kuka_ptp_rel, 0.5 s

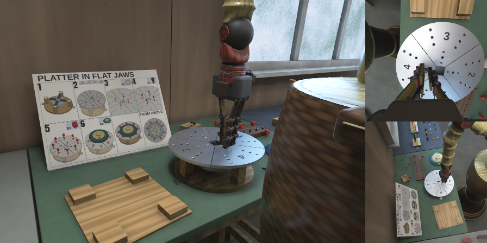R joints -2 39 8 132 -2 1 -103, 415 13 942, 0 0 -100, 96 29 0, 9. Torso joints 409. Camera -98 412 1202, 85 -43 -32, -44 -90 3

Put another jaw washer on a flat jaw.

PTP_REL {A1 0.20, A2 0.66, A3 0.95, A4 -1.01, A5 -0.55, A6 -0.61, A7 0.35}
GRIP(9.2)
